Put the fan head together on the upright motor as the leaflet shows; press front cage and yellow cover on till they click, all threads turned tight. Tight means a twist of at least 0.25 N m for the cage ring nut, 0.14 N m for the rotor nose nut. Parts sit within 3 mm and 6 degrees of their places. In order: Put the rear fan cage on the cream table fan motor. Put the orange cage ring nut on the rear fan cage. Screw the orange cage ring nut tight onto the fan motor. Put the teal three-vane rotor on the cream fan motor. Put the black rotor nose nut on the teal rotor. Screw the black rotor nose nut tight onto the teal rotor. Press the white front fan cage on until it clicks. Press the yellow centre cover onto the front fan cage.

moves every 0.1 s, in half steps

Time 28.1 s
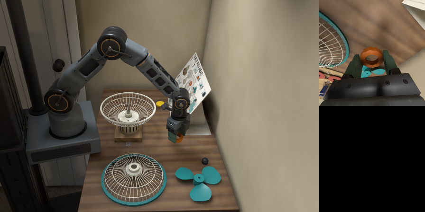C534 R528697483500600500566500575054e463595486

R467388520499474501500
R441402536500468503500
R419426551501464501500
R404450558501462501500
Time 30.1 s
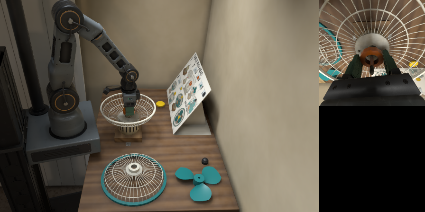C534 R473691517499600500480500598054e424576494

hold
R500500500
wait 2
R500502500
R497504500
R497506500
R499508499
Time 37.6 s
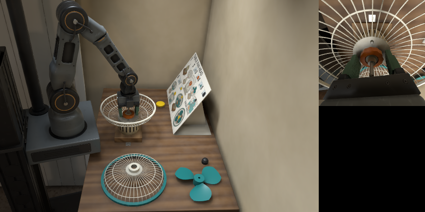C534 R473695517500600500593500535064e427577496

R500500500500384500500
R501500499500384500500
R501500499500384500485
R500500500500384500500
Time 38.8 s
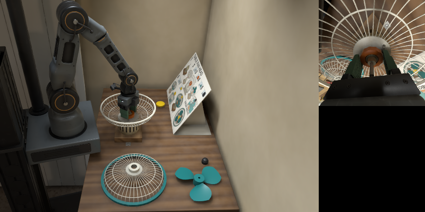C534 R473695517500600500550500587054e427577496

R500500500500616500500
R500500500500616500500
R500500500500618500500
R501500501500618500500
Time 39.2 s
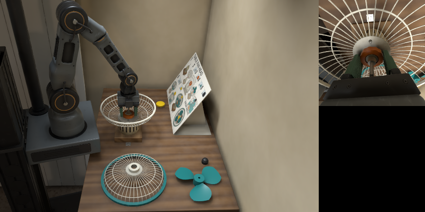C534 R473695517500600500600500505054e427577496

R501500501500616500500
R501500501500616500500
R501500501500616500500
R501500501500616500500
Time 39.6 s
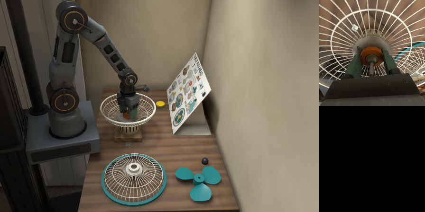C534 R473695517500600500567500426054e427577496

R503500500500616500500
R503500500500618500500
R503500500500618500500
R503500500500616500500
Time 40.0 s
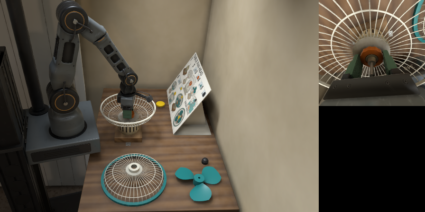C534 R472695517499600500495500400054e427577496

R503500500499616499500
R501500499499618499500
R501500499500618500500
R501500499500616500500
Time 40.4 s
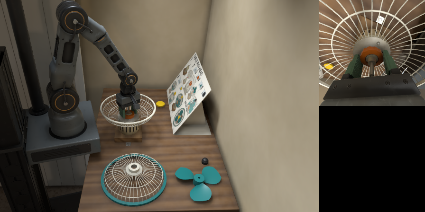C534 R473695517500600500413500450054e427577496

R501500499500616500500
R501500499500616500500
R501500499500618500500
R501500499500618500500
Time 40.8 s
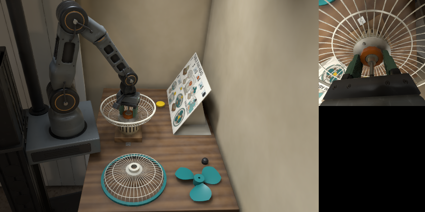C534 R473695517500600500407500536054e427577496

R501500499500608500500
R501500499500568500500
hold
R500500500500504500500
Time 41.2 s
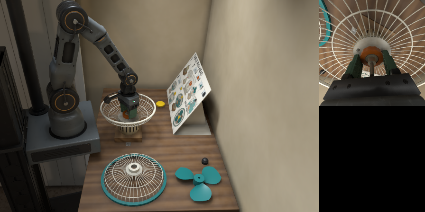C534 R473695517500600500437500578053e427577496

hold
hold
R499500499500496500510
R499500499500494500500
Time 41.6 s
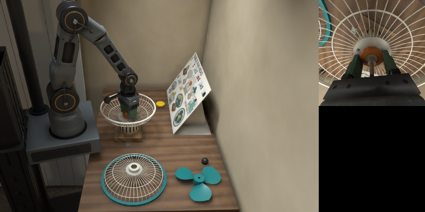C534 R473695517500600500436500577053e427577496

R499500499500494500500
R500500497500492500500
R501500499500480500500
R501500501500468500500
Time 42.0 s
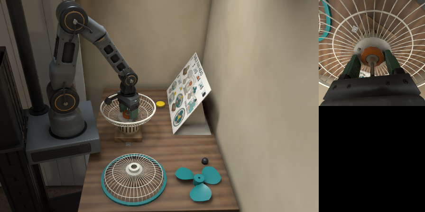C534 R473695517500600500427500569063e427577496

R500500500500462500500
R500500500500462500500
R500500500500462500500
R500500500500456500500
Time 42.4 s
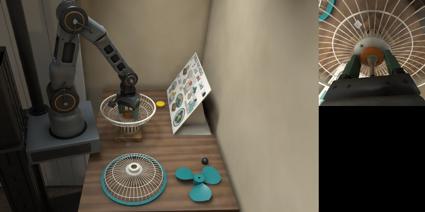C534 R473695517500600500410500544063e427577496

R500500500500430500500
R500500500500400500500
R500500500500386500500
R500500500500384500500
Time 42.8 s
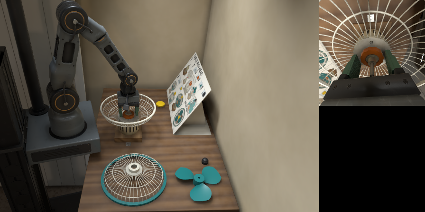C534 R473695517500600500404500471063e427577496

R500500500500384500500
R500500500500384500500
R500500500500384500500
R500500500500384500500
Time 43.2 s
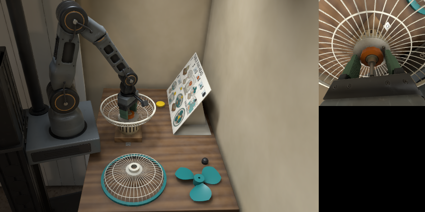C534 R473695517500600500452500412063e427577496

R500500500500384500500
R500500500499384501500
R500500500500384500500
R500500500500384500500
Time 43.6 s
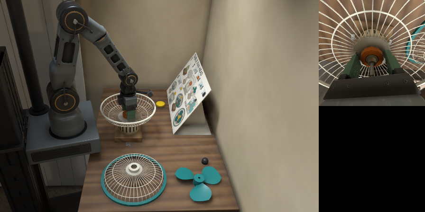C534 R473695517500600500547500412063e427577496

R500500500500384500500
R500500500500384500500
R500500500500384500500
R500500500500384500500
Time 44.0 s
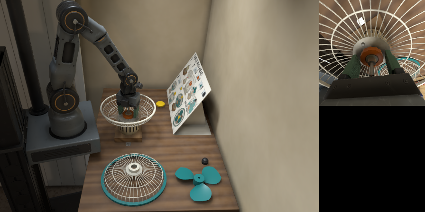C534 R473695517500600500598500481063e427577496

R500500500500384500500
R501500499500384500500
R500500500500384500500
R500500500500384500500
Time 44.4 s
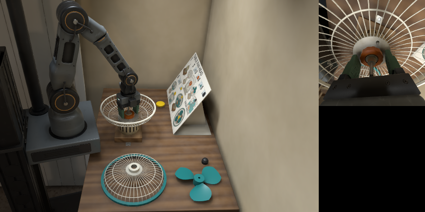C534 R473695517500600500583500555063e427577496

R500500500500384500500
R500500500500384500486
R500500500500384500500
R500500500500394500500
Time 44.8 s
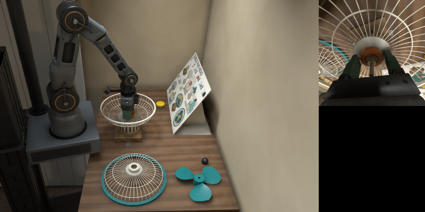C534 R473695517500600500500500600058e427577496

R500500500500436500500
R500500500500488500500
R500500500500548500500
R500500500501596499500
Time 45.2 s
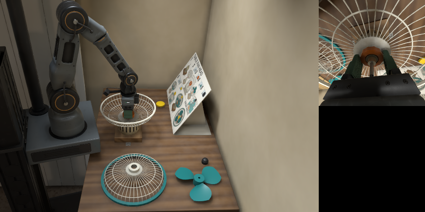C534 R473695517500600500497500600054e427577496

R500500500500614500500
R500500500500616500500
R500500500500618500500
R500500500500616500500
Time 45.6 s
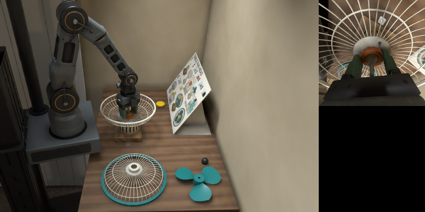C534 R473695517500600500582500557054e427577496

R500500500500616500500
R500500500500616500500
R500500500500618500500
R500500500500618500500
